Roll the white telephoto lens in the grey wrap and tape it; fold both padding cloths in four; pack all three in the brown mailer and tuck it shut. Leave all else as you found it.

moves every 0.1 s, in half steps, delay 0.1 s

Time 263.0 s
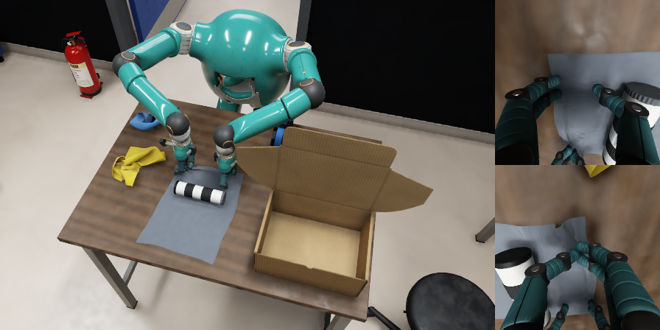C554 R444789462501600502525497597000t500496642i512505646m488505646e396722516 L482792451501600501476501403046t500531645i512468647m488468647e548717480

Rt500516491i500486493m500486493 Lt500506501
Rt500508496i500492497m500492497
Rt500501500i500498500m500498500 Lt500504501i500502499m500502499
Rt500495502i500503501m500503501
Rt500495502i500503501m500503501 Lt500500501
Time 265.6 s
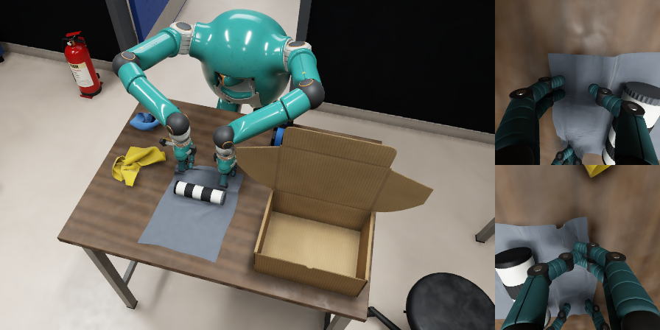C554 R444789462501600502525497597000t500498641i512503645m488503645e396722516 L481792450500600502476502403034t500525645i512474647m488474647e547718480

Rm500502501 L503508499t500484494i500514496m500514496
L502508501t500486495
Lt500492498i500508498m500508498
L500506500t500499502i500502501m500502501
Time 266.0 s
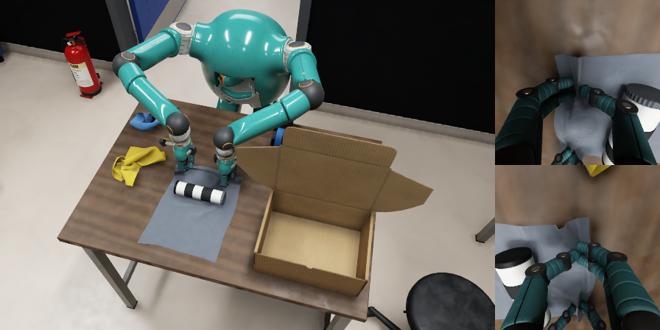C554 R444789461501600502525497597000t500495643i512505646m488505646e396722516 L482793450501600502476503403006t500510640i512487643m488487643e547718480

Rt500506498i500496498m500495498 Lt500503503i500499502m500499502
Rt500515492i500488494m500488494 L501506498t500505503i500497502m500497502
Rt500521487i500483491m500483491 L501508498t500505503i500497502m500497502
Rt500513492i500489494m500489494 L500510500t500505503i500497502m500497502
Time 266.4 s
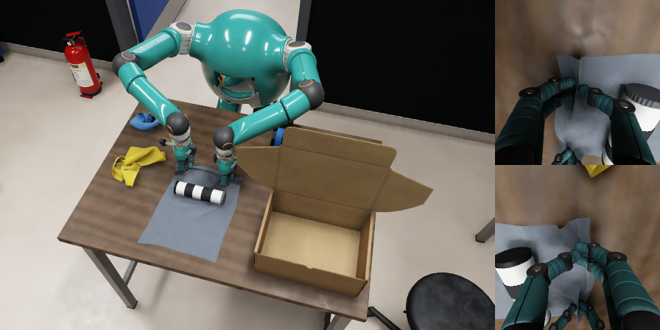C554 R444789462501600502525497597000t500497642i512504645m488504646e396721516 L482792450501600502476502403004t500509642i512488644m488488644e547718480

Rt500505497i500495498m500495498 L500510500i500497502
Rt500498501i500500501m500500501 Lt500507503i500496502m500496502
Rt500495502i500503502m500503502 L500510500t500509503i500493502m500494502
Rm500502501 L500508500t500511503i500492502m500493502
Lt500511503i500492502m500493502
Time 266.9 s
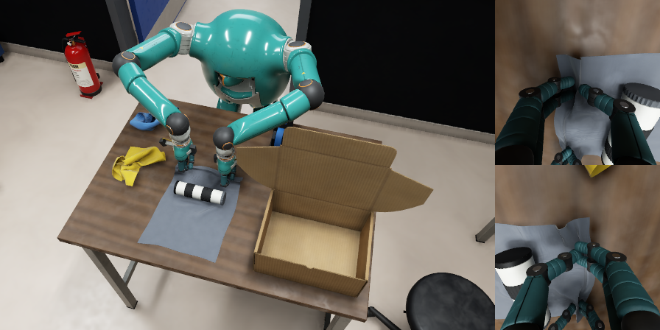C554 R444789462501600502525497597000t500497642i512504646m488504646e396722516 L481792450501600502476502403007t500511643i512487645m488487644e547718480

Lt500511503i500493502m500493502
Rt500501500i500499499m500500499 Lt500509503i500496502m500496502
Rt500510495i500491496m500492496 L501510498t500504502i500498501m500498501
Rt500519489i500484492m500485492 Lt500497500i500503500m500503500
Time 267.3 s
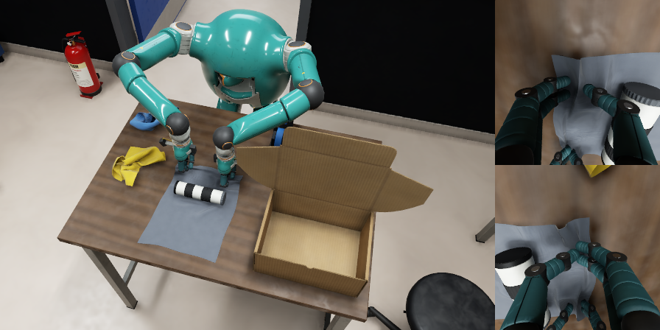C554 R444789462501600502525497597000t500495643i512506646m488505647e396722516 L481792450501600502476502403018t500517644i512481646m488482646e547718480

Rt500517490 L501510498t500491498i500508498m500507498
Rt500509495i500492496m500492496 Lt500486495i500512496m500512496
Rt500502499i500498499m500498499 Lt500484493i500514495m500514495
Rt500495502i500503501m500503501 Lt500489495m500510497
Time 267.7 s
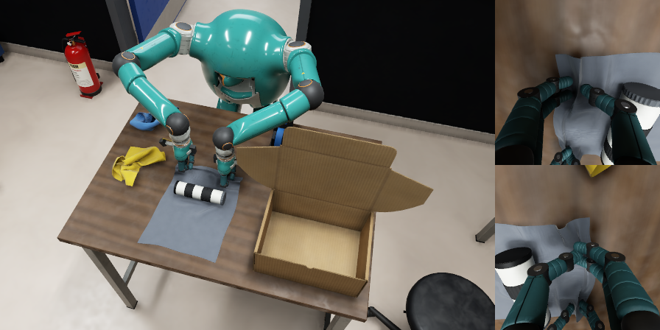C554 R444789461501600502525497597000t500499641i512502645m488502645e396722516 L481792450501600502476502403006t500510642i512487644m488487644e547718480

Lt500495498i500505499m500505499
Rm500502501 L501504498t500499501i500501501m500502501
L501508498t500502502i500499502m500499502
Lt500503503i500497502m500498502
Rt500501500i500499500m500499500 Lt500504503
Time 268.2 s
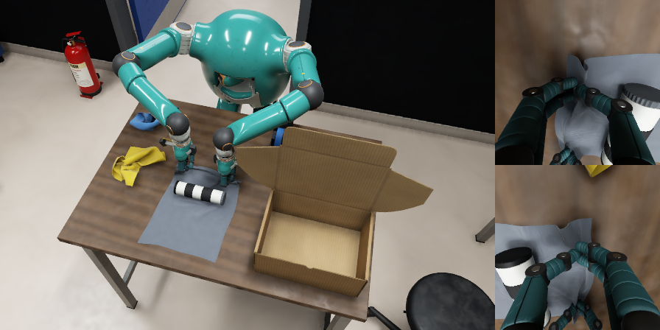C554 R444789462501600502525497597000t500495643i512505646m488505646e396721516 L481793449501600502476502403000t500506641i512492643m488492643e547718480

Rt500510495i500492496m500491496 Lm500497502
Rt500518489i500485492m500484491 Lt500505502i500496502m500497502
Rt500517490m500485492 L501510498t500507504i500496503m500496503
Rt500509495i500492496m500492496 Lt500509504i500495503m500495503
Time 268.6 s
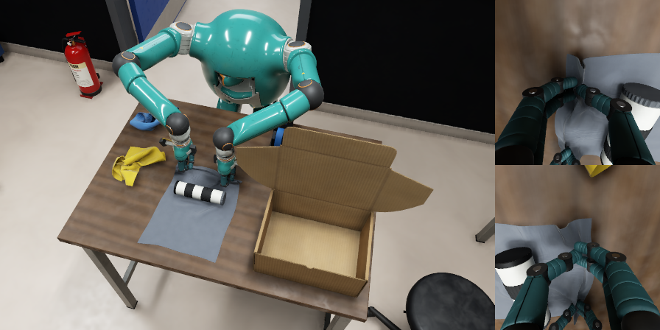C554 R444789462501600502525497597000t500499641i512503645m488502645e396721516 L481792449501600502476502403000t500507642i512492644m488491644e547718480

Rt500501499i500498499m500497499 L500510500t500506503
Rt500495502i500503501m500502501 L500510500t500497500i500502500m500502500
Rt500495502i500503501m500502501 Lt500491497i500507498m500507498
Ri500502501m500502501 Lt500491496i500507497m500507497
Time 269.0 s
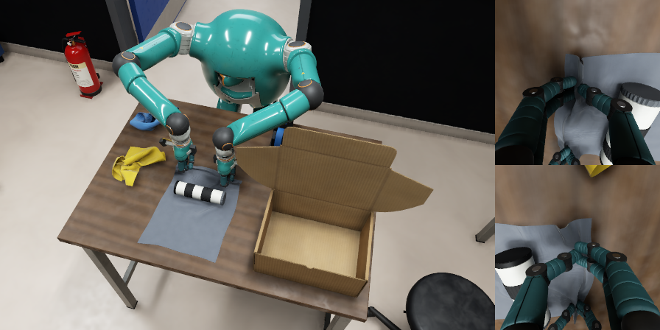C554 R444789462501600502525497597000t500497642i512504645m488504646e396722516 L481792449501600502476502403000t500508643i512491645m488490645e546718480

L501508498t500490495i500508497m500508497
Rt500499501 Lt500492496
Rt500505498i500495498m500496498 L501508498t500488494i500510496m500510496
Rt500515492i500487494m500488494 L501510498t500482489i500515493m500515493
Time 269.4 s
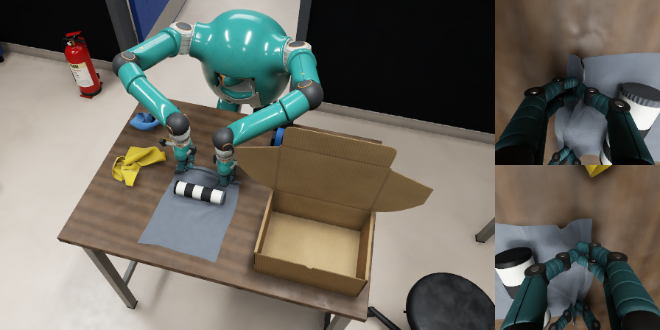C554 R444789462501600502525497597000t500494643i512506646m488505646e396722516 L481792449501600502476502403000t500505643i512493645m488492644e546719480

Rt500520488i500482491m500483491 Lt500481489m500516493
Rt500513492i500489494m500489494 Li500515493
Rt500505497i500495498m500495498
Rt500498500i500501500m500500501
Rt500495502i500503501m500503501
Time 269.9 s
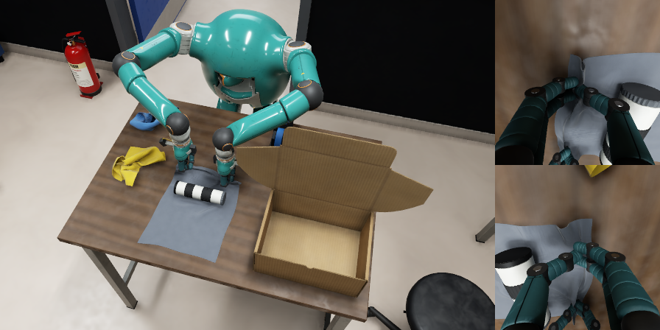C554 R444789462501600502525497597000t500499641i512502645m488502645e396721516 L481792449501600502476502403000t500504643i512494644m488492644e546719479

hold
L501508498
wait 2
Rt500505497i500495498m500495498
Rt500514492i500488494m500488494
Rt500520488i500483491m500483491
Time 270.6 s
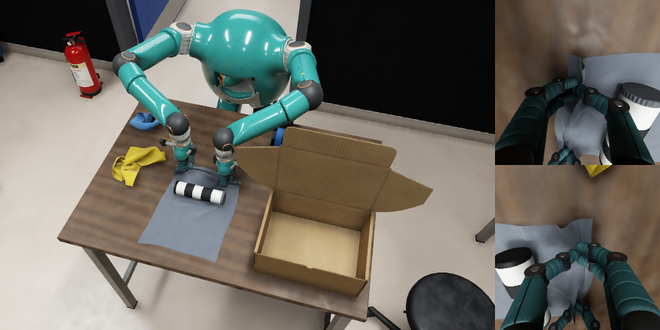C554 R444789462501600502525497597000t500494643i512505646m488505646e396722516 L481792449501600502476502403000t500504643i512494644m488492644e546719479

Rt500513493i500489495m500489495
Rt500509495i500493496m500492496
Rt500501499i500499499m500498499
Rt500491502i500507501m500507501
Rt500486504i500511503m500511503
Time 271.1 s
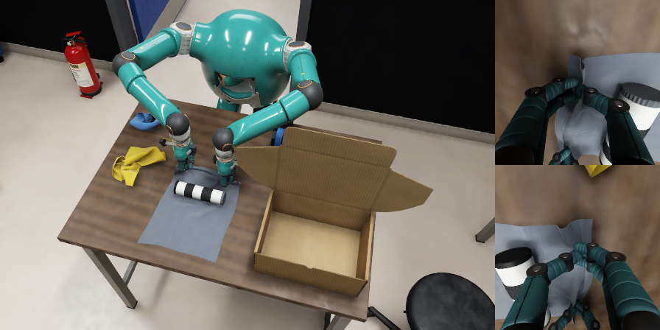C554 R444789462501600502525497597000t500498641i512503645m488502645e396721516 L481792449501600502476502403000t500504643i512494644m488492644e546719479

Rt500487503m500511502
Rm500507502
Rt500492501i500508500m500508500
R499502497t500492501i500508500m500508500
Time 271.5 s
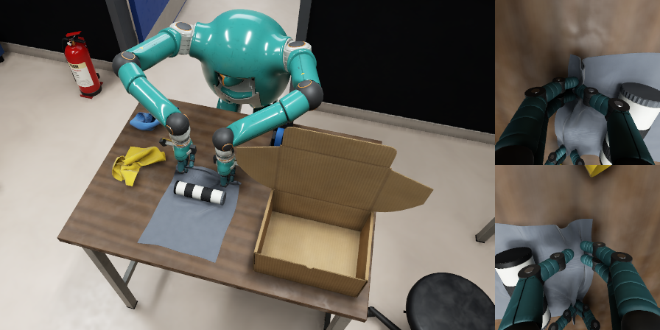C554 R444789462501600502525497597011t500485644i512513647m488513647e396721516 L481792449501600502476502403000t500504643i512494644m488492644e546719479

hold
R499500497t500489501i500512500m500512500
R499500497t500495501i500506500m500506500
Rt500490500i500511499m500511499
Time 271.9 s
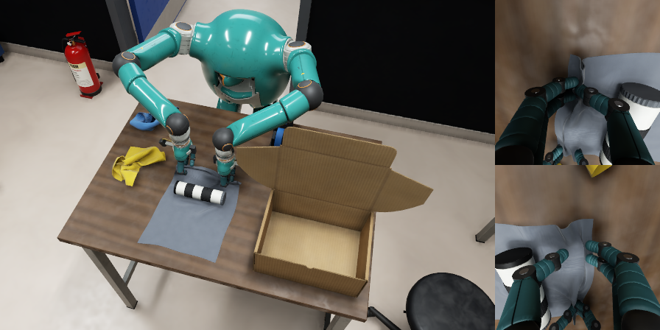C554 R444789461501600502525497597028t500477645i512521647m488521647e396722516 L481792449501600502476502403000t500504643i512494644m488492644e546719479

hold
Rt500495500
hold
Rm500501500
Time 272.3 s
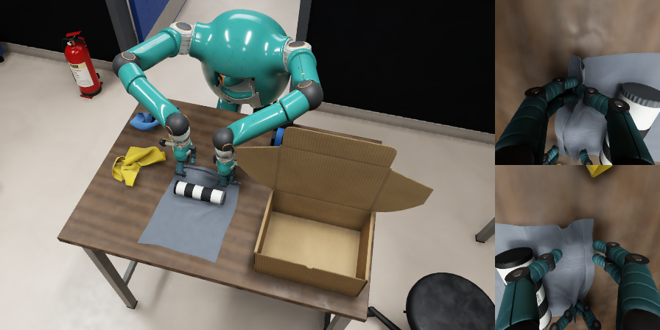C554 R444789461501600502525497597046t500468645i512531646m488531646e396722516 L481792449501600502476502403000t500504643i512494644m488492644e546719479

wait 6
R499502497
R498508495
R498516490
R497518487
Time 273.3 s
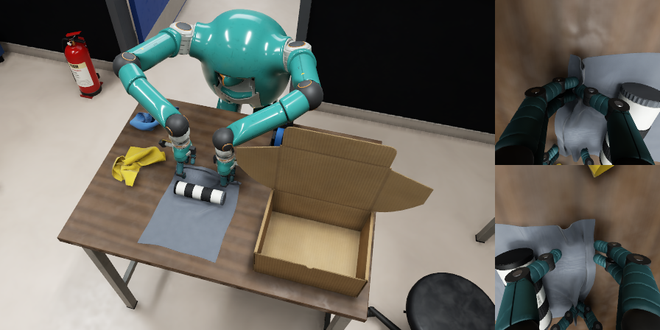C554 R444790460501600502525497597048t500467645i512532646m488532646e397722516 L481792449501600502476502403000t500504643i512494644m488492644e546719479

R498516490
R498514495
R498514499
R500512500t500497501
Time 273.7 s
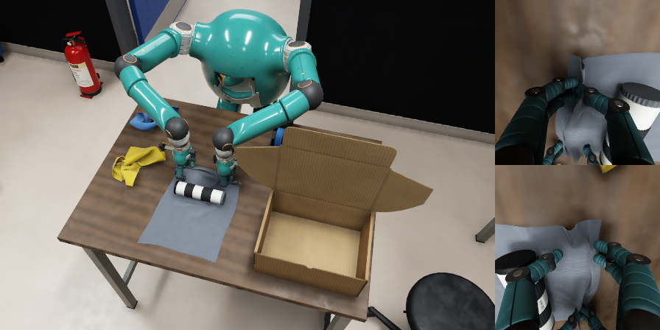C554 R444792459501600502525498597046t500469645i512532646m488532646e397724515 L481792449501600502476502403000t500505643i512494644m488492644e546719479

R500510500
Rt500496501
hold
Rt500495502
hold
Rt500495502
Rt500494501
Rt500494501
hold
Rt500499500i500499500
Rt500507499i500495499m500495499
R498510499t500514497i500490498m500490498
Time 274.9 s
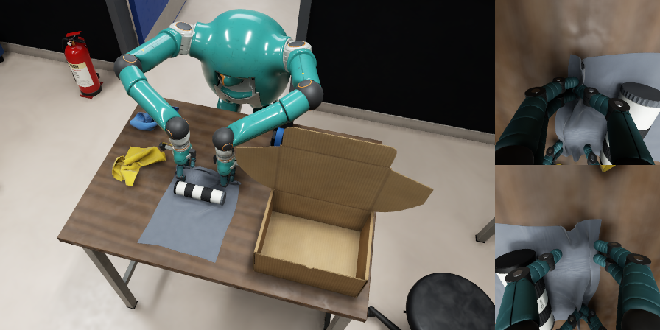C554 R444792459501600501525499597047t500468645i512532646m488532646e397723515 L481792449501600502476502403000t500505643i512494644m488492644e546719479

Rt500517496i500488498m500487498
Rt500516496i500488498m500487498
R497508501t500509498m500492499
R498508499t500502501i500496500m500497500
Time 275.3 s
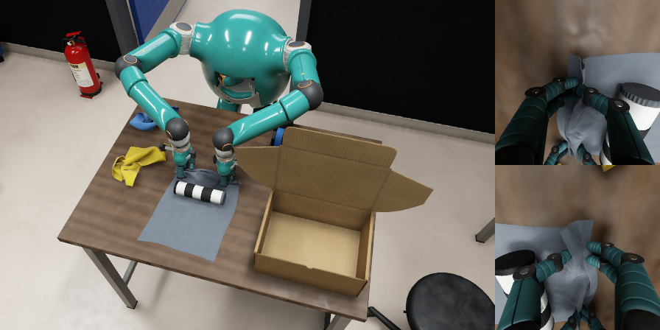C554 R444793459501600502525498597017t500485641i512519644m488519644e397724515 L481792449501600502476502403000t500505643i512494644m488492644e546719479

R498508499t500498502i500499501m500500501
R498508499t500496503i500501502m500501502
R498510499i500502502m500502502
hold
Rt500493502i500504501m500504501
R498510499t500489503i500508502m500508502
Rt500487503i500509502m500509502
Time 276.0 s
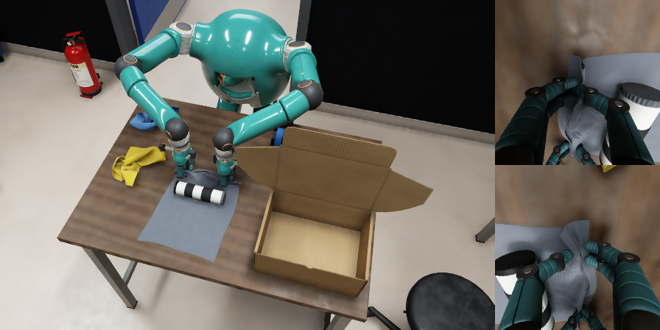C554 R444793459501600502525498597015t500485643i512517645m488517645e397724515 L481792449501600502476502403000t500505643i512494644m488492644e546719479

Rt500487503i500509502m500509502
Rt500488502i500508501m500508501
Rt500488502i500507501m500507501
R498512499t500489502
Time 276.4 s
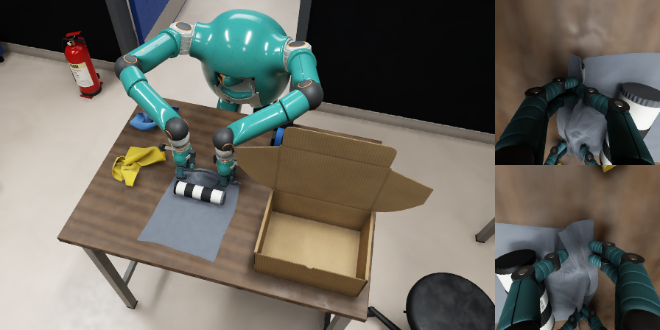C554 R444792459501600502525498597031t500477644i512525646m488525646e398724515 L481792449501600502476502403000t500505643i512494644m488492644e546719479

R498510499t500497501i500501500m500501500
Rt500507499i500493499m500493499
Rt500518496i500485497m500485497
R497510501t500526491i500479494m500479494
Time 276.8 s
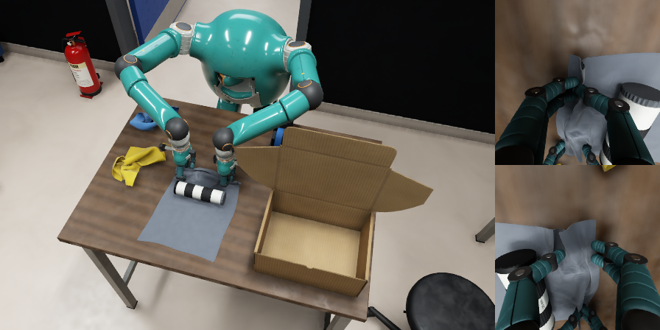C554 R444792458501600502525498597038t500473644i512528646m488528646e398724515 L481792449501600502476502403000t500505643i512494644m488492644e546719479

Rt500522491i500482494m500482494
R496506498t500511497i500490498m500490498
R499506497t500499502i500498501m500498501
Rt500496504i500501503m500501503
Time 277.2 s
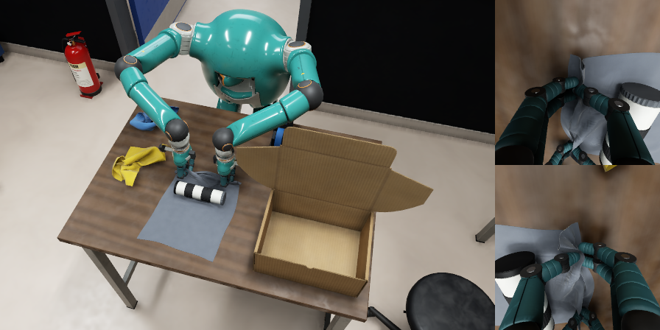C554 R443793458501600502525497597000t500495638i512510642m488510642e398724515 L481792449501600502476502403000t500505643i512494644m488492644e546719479

R500508500t500495504i500502503m500502503
R498510499t500495504i500504503m500504503
Rt500496502
Rt500493502i500507502m500506502
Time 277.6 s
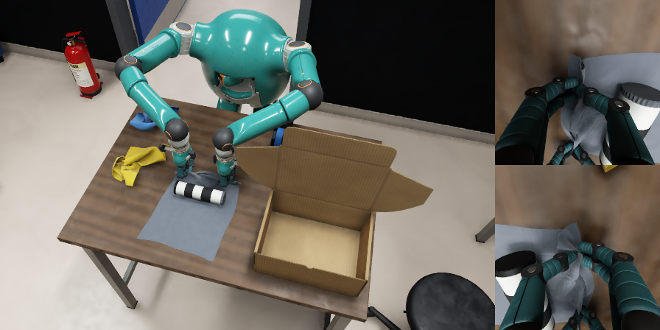C554 R443793458501600502525498597000t500492642i512509643m488509643e398724515 L481792449501600502476502403000t500505643i512494644m488492644e546719479

Rt500488503i500510503m500510503
R498510499t500486503i500512503m500512503
Rt500486503i500512503m500512503
Rt500487503i500511503m500511503
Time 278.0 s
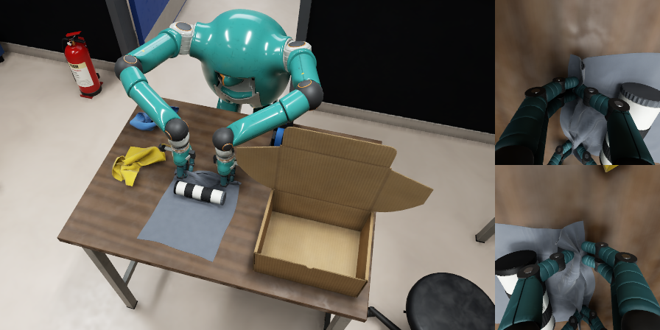C554 R443793458501600502524498597011t500486643i512514645m488514645e398724515 L481792449501600502476502403000t500505643i512494644m488492644e546719479

R498512499t500489503i500510502m500510502
R498512499t500490503i500509502m500509502
R498510499t500496502i500503501m500503501
Rt500505499i500494499m500494499
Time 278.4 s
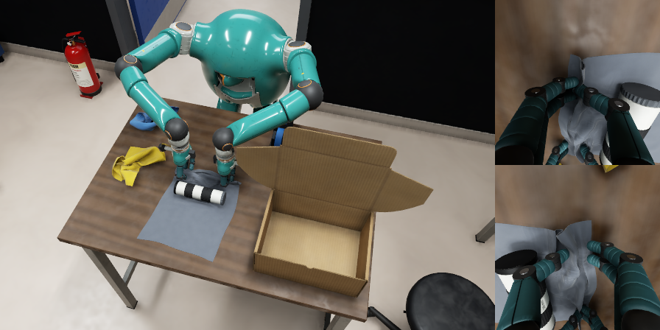C554 R443792458501600502524498597026t500479644i512522646m488522646e398724515 L481792449501600502476502403000t500505643i512494644m488492644e546719479

Rt500515495i500485496m500485496
Rt500523490i500479493m500479493
Rt500520491i500483494m500483494
Rt500511496i500490497m500490497
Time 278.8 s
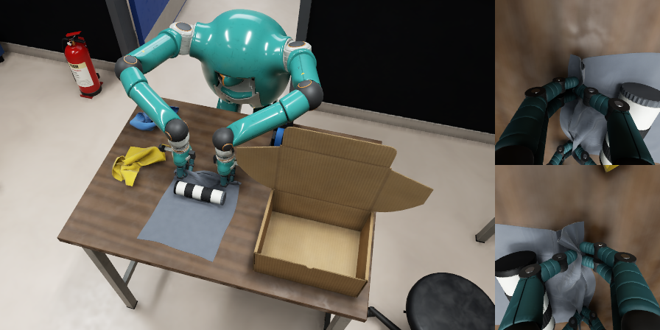C554 R443793458501600502524497597000t500494639i512508642m488508642e398724515 L481792449501600502476502403000t500505643i512494644m488492644e546719479

R499506497t500502500i500497500m500497500
Rt500499502i500500501m500499501
R498508499t500496503i500501502m500501502
R498510499t500495503i500503502m500503502
hold
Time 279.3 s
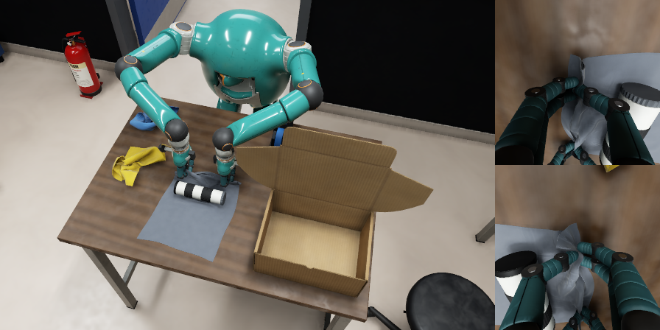C554 R443793458501600502524497597000t500493641i512508643m488508643e398724515 L481792449501600502476502403000t500505643i512494644m488492644e546719479

Rt500494503i500505503m500505503
Rt500493503i500506503m500506503
R499510497t500492503i500507503m500507503
Rt500495503i500505503m500505503
Rt500500501i500501501m500501501
R498510499t500507498i500496499m500496499
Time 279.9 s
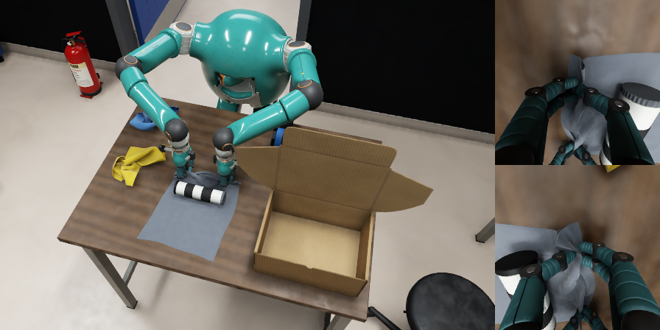C554 R443793458501600502525498597003t500489643i512510644m488510644e398724515 L481792449501600502476502403000t500505643i512494644m488492644e546719479

Rt500511495i500492497m500492497
Rt500514493i500490496m500490496
Rt500512494i500491497m500491497
Rt500515492i500488495m500488495
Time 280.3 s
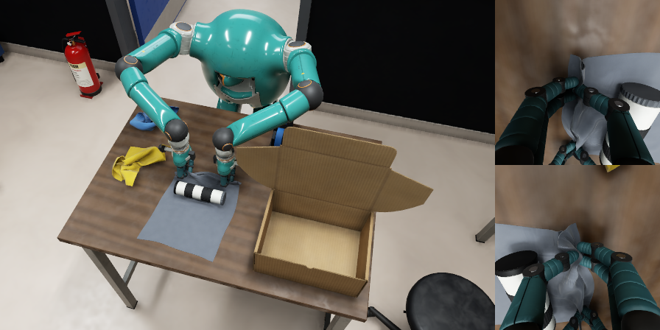C554 R443793458501600502524497597000t500494642i512507644m488508644e398724515 L481792449501600502476502403000t500505643i512494644m488492644e546719479

Rt500516491i500487495m500487495
R497510496t500517490m500486494
Ri500486494
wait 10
R498506499 L501506498
R498502499 L501502498500500500500
R498496499497500501500 L501498498
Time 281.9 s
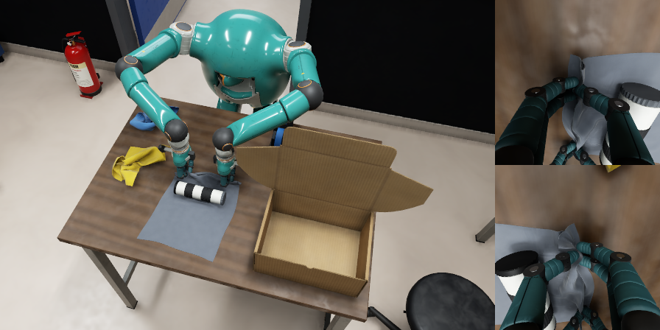C554 R443793458501600502525497597000t500494642i512507644m488507644e398725515 L481792449501600502476502403000t500505643i512494644m488492644e546719479

R498488499 L499492497497500501500
R498480499496500503500m500486494 L499484497495500502500
R499476497495500502500 L498478495495500502500i500515493
R498474495492500503500 L498474490493500501500
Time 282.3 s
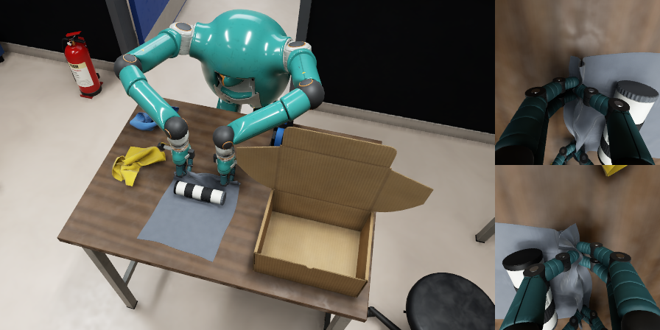C554 R443790457500600500524500597000t500494642i512507644m488507644e398723515 L481790448500600500476500403000t500505643i512494644m488493645e547718480

R497472489490500502500 L497472487490500502500
R496474487489500503500t500518490 L498472486489500503500t500481489
R495474484489500503500 L499474484489500503500
R496476482489500503500 L498476483489500503500
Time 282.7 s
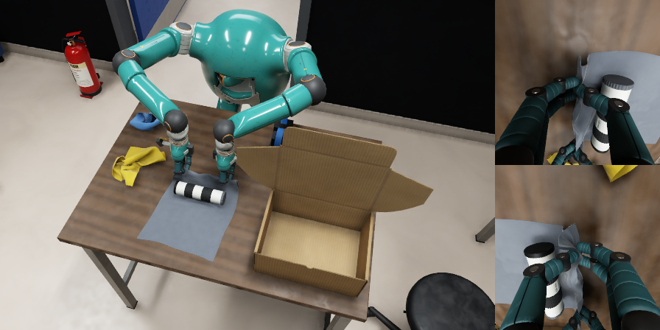C554 R442784455498600493524508597000t500494642i512507644m488507644e397720517 L481784445498600493476493403000t500505643i512494645m488493645e548714481

R494478481487500503500m500486493 L496478482487500503500m500516492
R492482480487500503500i500486493 L494482481487500503500
R492484480487500503500 L495486479489500503500
R495488479489500503500 L495488479489500503500
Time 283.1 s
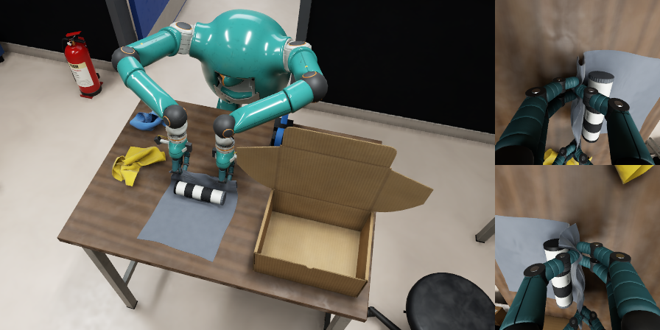C554 R441779451496599484524517596000t500494642i512507644m488507644e397717518 L480779441496599484476484404000t500504643i512494645m488492645e549712482

R495490479489500503500 L496488478487500503500
R494492477487500503500 L494492477487500503500
R494494477487500503500 L492494476489500503500
R493498474489500503500 L492498476489500503500
